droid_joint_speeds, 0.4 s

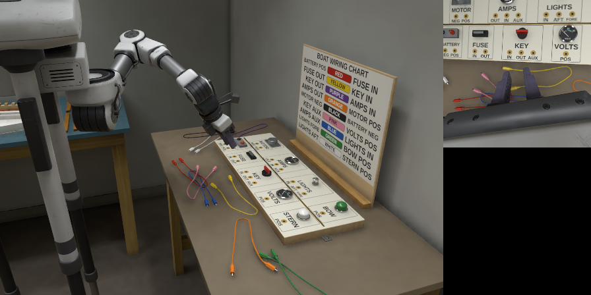R joints -70 108 88 143 107 77 -94, 636 10 176, 47 12 -87, 25 -97 0, 23. Torso joints 653. Base. Camera 275 -1055 700, 27 86 -43, 95 -30 -1

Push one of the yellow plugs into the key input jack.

[0.46, 0.00, 0.30, -0.22, 0.04, 0.57, -1.21, 0.79, 0.000, 0.000, 0.000, 0.000]
